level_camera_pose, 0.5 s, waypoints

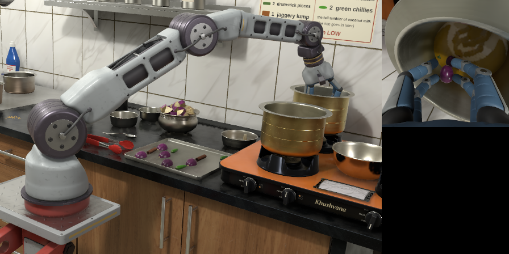R 457 307 1489, 42 88 21, -91 42 9, 24, tips 18 -21 146, 18 19 146, -18 22 146, -18 -21 146. Camera 509, 2 27 96, 100 -6 0
R614577622542588521409542509024t500500500i500500500m500500500r500500500

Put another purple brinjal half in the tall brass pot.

R610561621541589520409540509043t500491500i500510501m500507500r500492500
